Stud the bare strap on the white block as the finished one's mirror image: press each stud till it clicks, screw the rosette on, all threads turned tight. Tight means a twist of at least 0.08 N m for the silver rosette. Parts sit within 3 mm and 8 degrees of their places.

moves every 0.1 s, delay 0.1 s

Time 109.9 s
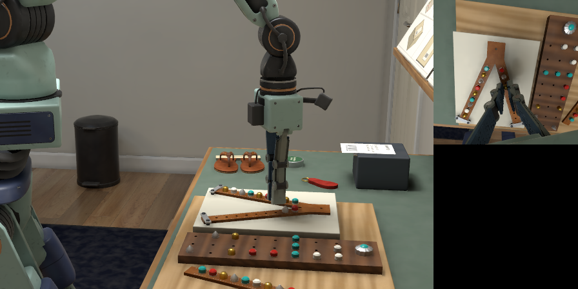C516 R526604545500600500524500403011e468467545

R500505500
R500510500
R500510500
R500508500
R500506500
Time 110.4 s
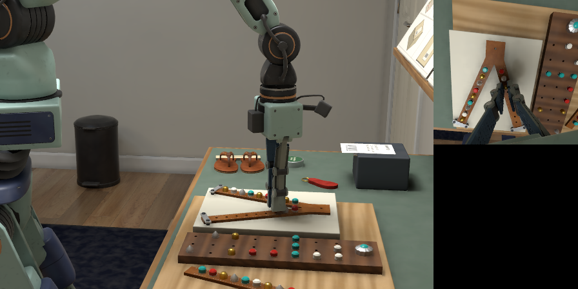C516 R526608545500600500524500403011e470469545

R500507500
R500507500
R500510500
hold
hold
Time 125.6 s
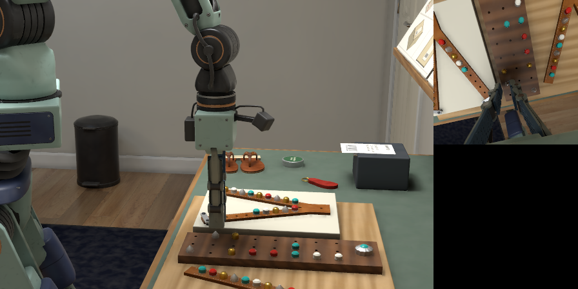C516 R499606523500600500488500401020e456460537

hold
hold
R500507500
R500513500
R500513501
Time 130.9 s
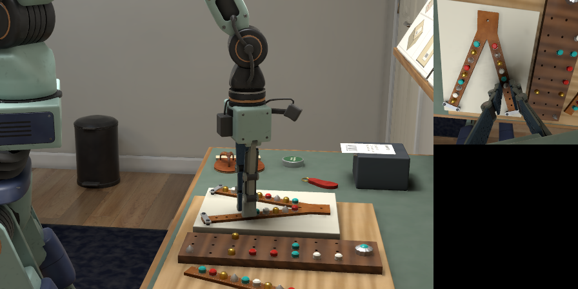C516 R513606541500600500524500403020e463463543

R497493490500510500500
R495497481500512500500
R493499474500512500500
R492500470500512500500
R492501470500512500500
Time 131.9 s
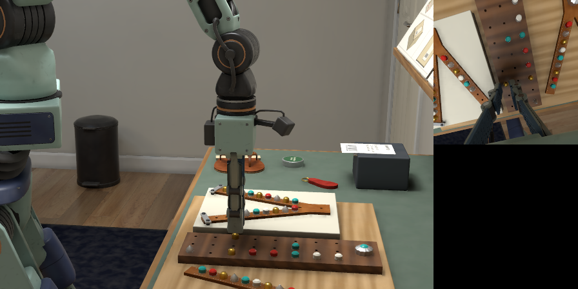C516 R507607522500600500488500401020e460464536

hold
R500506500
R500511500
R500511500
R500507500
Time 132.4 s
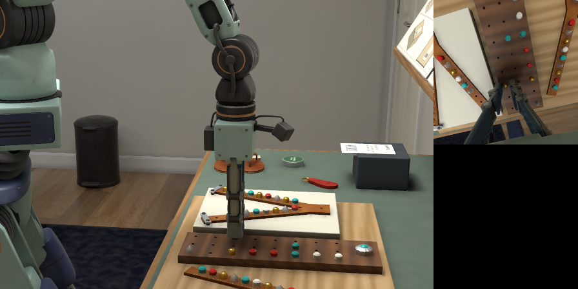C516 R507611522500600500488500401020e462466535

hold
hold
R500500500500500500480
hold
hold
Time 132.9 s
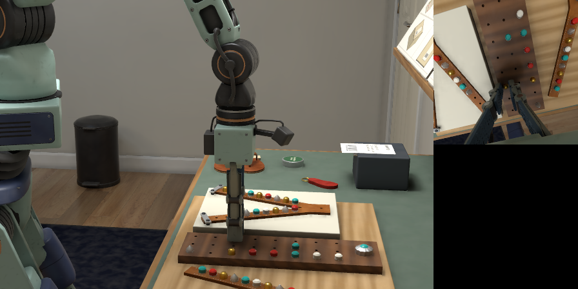C516 R507611522500600500488500401011e462467535

hold
hold
hold
R500493500
R500486501500499500500
R500484505500493500500
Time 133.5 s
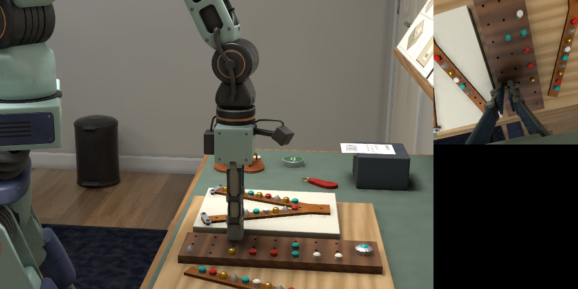C516 R507609522500600500488500401011e461465536

R500485512500487500500
R501489529500485501500
R502493543500484501500
R502499540500484500500
R502502527500485500500
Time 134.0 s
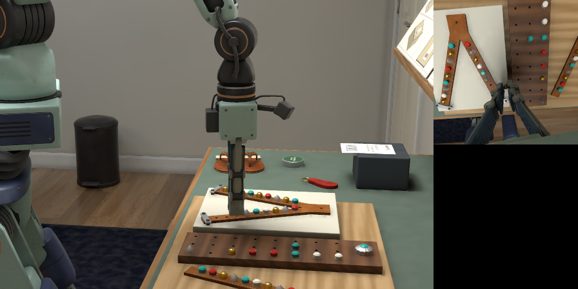C516 R508603536500600500513500401011e459460543

R500502513500490500500
hold
R500500500501500500500
hold
hold
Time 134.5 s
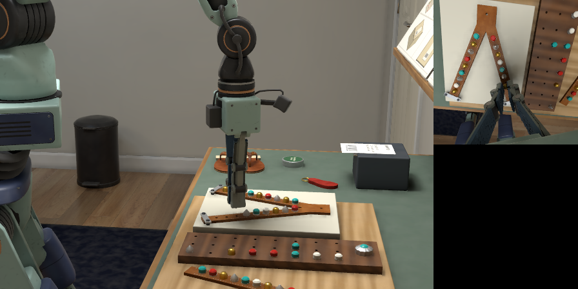C516 R508604541500600500524500403011e460460544

R501505500
R500510500
R500510500
R500507500
R500507499
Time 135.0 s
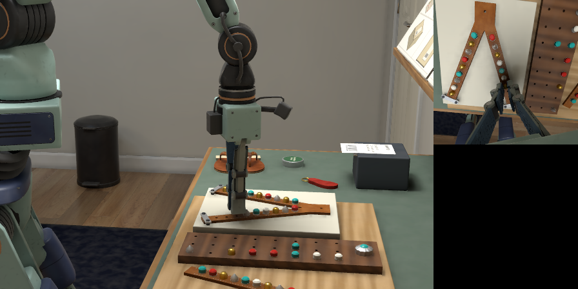C516 R508607541500600500524500403011e462463543

R500507499
R500507500
R500509500
R500509500
hold
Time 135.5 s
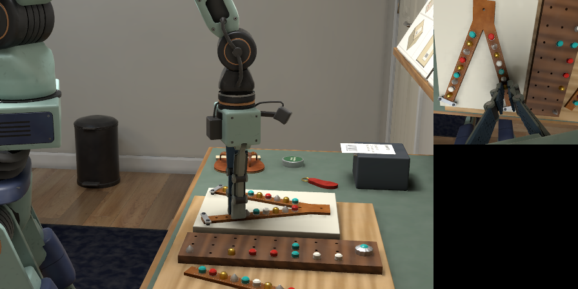C516 R508609540500600500524500403011e463464543

hold
R500504500
R500500500500500500510
R500499500500500500509
hold
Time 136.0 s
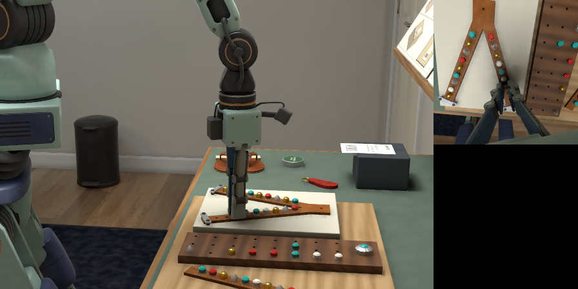C516 R508609540499600500524500403015e463463543

R499500500
hold
hold
R500494500
R500489499
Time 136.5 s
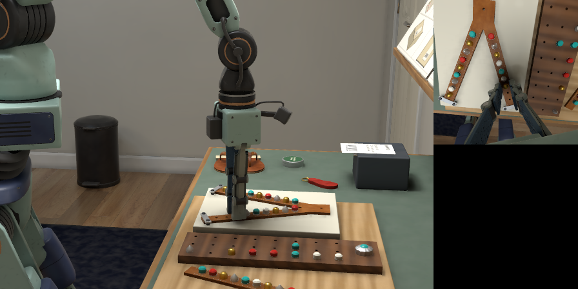C516 R508609541500600500524500403020e462463543

R501489495499504500500
R502493489500508500500
R505497475500510500500
R506499462500510500500
R506500456500509500500
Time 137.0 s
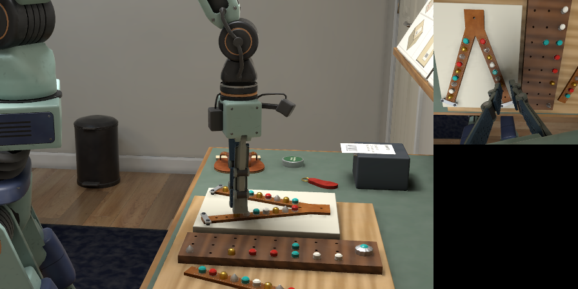C516 R509604533500600500513500401020e460462540

R507500455500509500500e497510476
R507500457500510500500
R507501458500510500500
R505506466499510499500
R504510476499509499500
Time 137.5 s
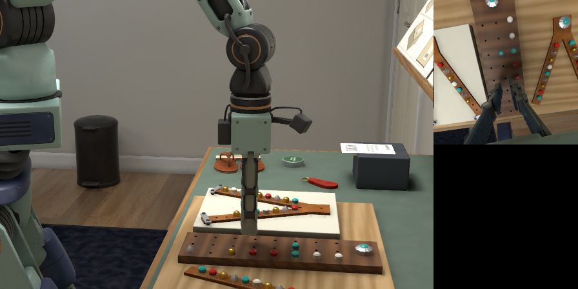C516 R513605509499600500494500400020e460469529

R502508488
hold
hold
hold
R500505500500501500500
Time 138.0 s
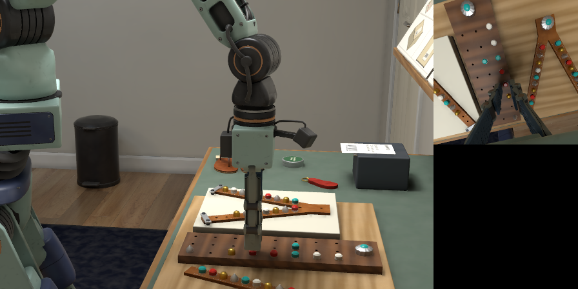C516 R514607505500600500488500401020e461470527

R500510501
R500510501
R500506500
R500503500
hold
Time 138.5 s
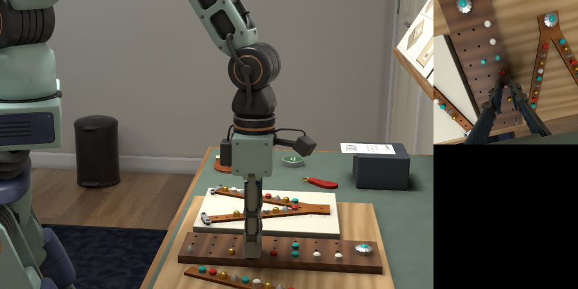C516 R514611505500600500487500401020e463473527

hold
R500500500500500500480
hold
hold
hold
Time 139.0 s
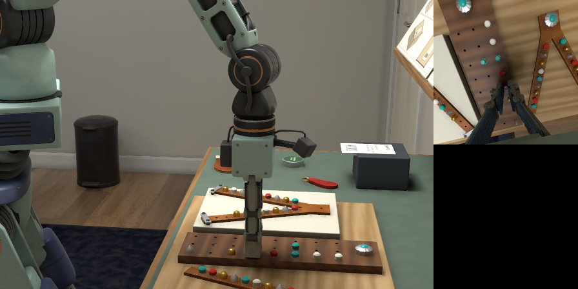C516 R514611505500600500487500401011e463473527

hold
hold
R500493500
R500486501500499500500
R498483505500496500500
R496485511500492500500
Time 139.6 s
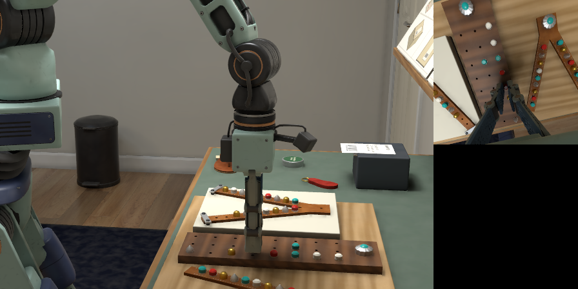C516 R514607506500600500489500401011e460469528

R493489524500490500500
R490493536500490501500
R488496542500490501500
R488499542500491500500
R488501542501491500500
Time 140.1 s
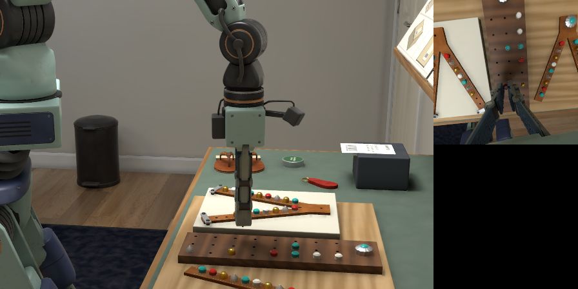C516 R509603522500600499507499400011e457462537

R488500541501490501500
R491501533500490501500
R493503523500491500500
R497502511501495500500
R499501503
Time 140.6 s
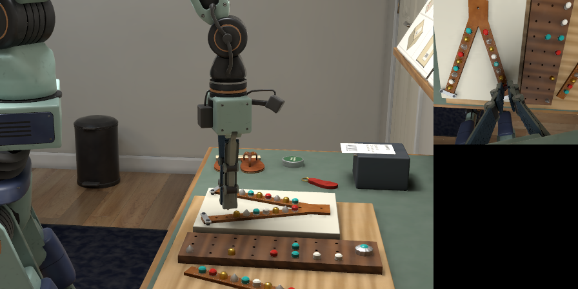C516 R504604539500600499524499403011e457459544

hold
hold
R500505500
R500510500
R500510500
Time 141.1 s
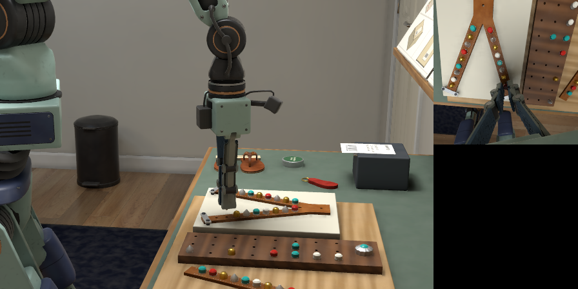C516 R504605539500600500524500403011e459460543

R500508500
R500506500
R500507500
R500508500
R500510500
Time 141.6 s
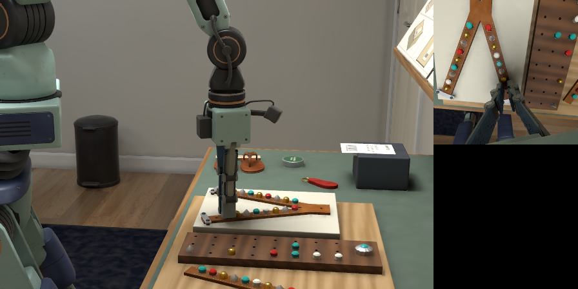C516 R504608539500600500524500403011e461462543

hold
hold
R500503500
R500500500500500500510
R500499500500500500509
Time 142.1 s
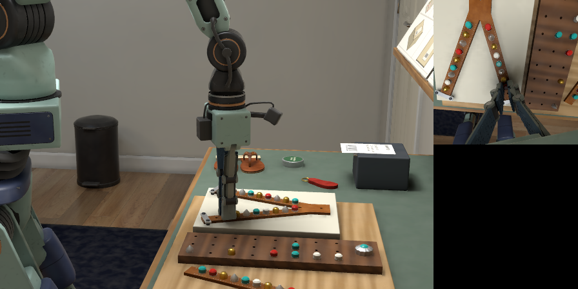C516 R504609539500600500524500403011e461462543

hold
R499500501
hold
hold
hold
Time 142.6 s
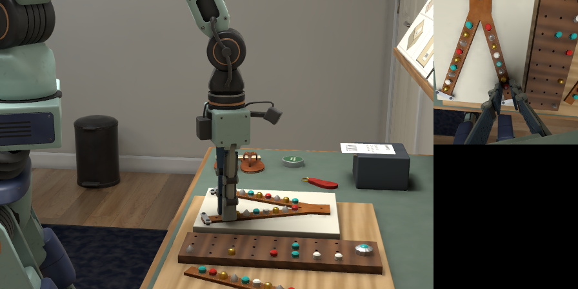C516 R504609539500600500524500403020e461462543

R500494500
R501489499
R504489496500504500500
R509494491500508500500
R519498480500509500500
